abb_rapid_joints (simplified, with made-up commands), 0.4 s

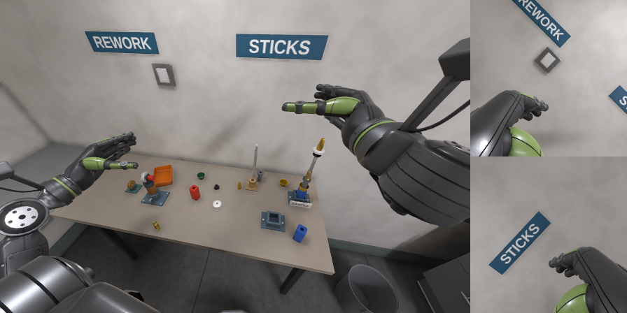R joints 92 36 -68 135 -155 78 -20, 452 13 559, 46 88 -10, 89 -46 1, 96, tips 15 -12 123, 21 106 124, 4 106 125, -13 107 122, -28 104 102. L joints -21 20 66 135 90 -55 50, 331 410 410, 73 -68 -5, -68 -72 -14, 96, tips 15 12 123, 21 -106 124, 4 -106 125, -13 -107 122, -28 -104 102. Torso joints 467. Base. Head 21 40. Camera 101 29 685, 71 27 -65, 35 -94 0
T_ROB_R: MoveAbsJ [92.1,36.1,-68.4,135.2,-154.6,77.7,-20.1], v10, fine, tool0;
T_ROB_R: g_MoveTo 96.0;
T_ROB_R: Set_thumb [14.9,-12.0,123.1];
T_ROB_R: Set_index [21.1,105.6,124.2];
T_ROB_R: Set_middle [3.9,106.3,125.3];
T_ROB_R: Set_ring [-12.5,106.7,121.6];
T_ROB_R: Set_little [-28.1,104.3,102.2];
T_ROB_L: MoveAbsJ [-21.1,20.1,66.0,134.8,90.2,-54.9,50.5], v10, fine, tool0;
T_ROB_L: g_MoveTo 96.0;
T_ROB_L: Set_thumb [15.0,12.0,123.1];
T_ROB_L: Set_index [21.1,-105.6,124.2];
T_ROB_L: Set_middle [4.0,-106.2,125.3];
T_ROB_L: Set_ring [-12.6,-106.9,121.5];
T_ROB_L: Set_little [-28.2,-104.4,102.2];
Set_torso [467.4];
Set_base [0.0,0.0,0.0];
Set_head [20.8,40.5];

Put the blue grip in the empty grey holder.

T_ROB_R: MoveAbsJ [92.3,35.8,-68.3,135.4,-154.5,78.2,-20.0], v200, fine, tool0;
T_ROB_L: MoveAbsJ [-21.2,20.0,66.4,134.7,90.7,-55.1,50.2], v80, fine, tool0;
Set_base [76.7,-54.8,7.0];
